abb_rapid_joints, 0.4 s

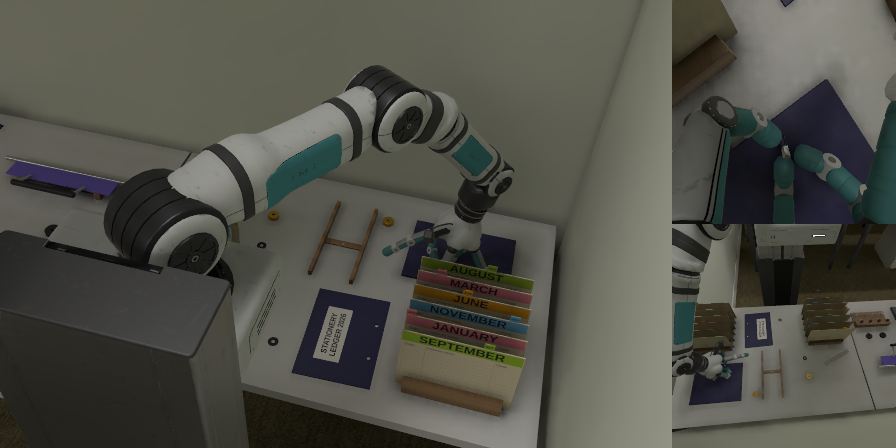R joints 34 80 58 8 58 -40, 562 -305 30, -16 26 -95, 99 2 -16, 18, tips 0 -17 132, 112 -36 129, 10 14 132, -10 14 132, -112 -36 129. Torso joints 836. Base. Camera -487 -351 1135, 70 18 -69, 27 -96 2
MoveAbsJ [34.3,80.1,57.8,8.1,58.5,-39.8], vmax, fine, tool0;
g_MoveTo 18.3;
Set_thumb [0.0,-17.5,132.1];
Set_index [112.5,-36.4,128.9];
Set_middle [10.0,13.7,132.1];
Set_ring [-10.0,13.7,132.1];
Set_little [-112.5,-36.4,128.9];
Set_torso [836.2];
Set_base [0.0,0.0,0.0];

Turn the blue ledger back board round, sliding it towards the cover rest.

MoveAbsJ [34.3,80.6,57.5,8.1,58.3,-39.8], vmax, fine, tool0;
g_MoveTo 6.3;
Set_thumb [0.0,-11.4,132.1];
Set_index [112.5,-36.4,128.8];
Set_middle [5.7,8.0,132.3];
Set_ring [-5.7,8.0,132.3];
Set_little [-112.5,-36.4,128.8];
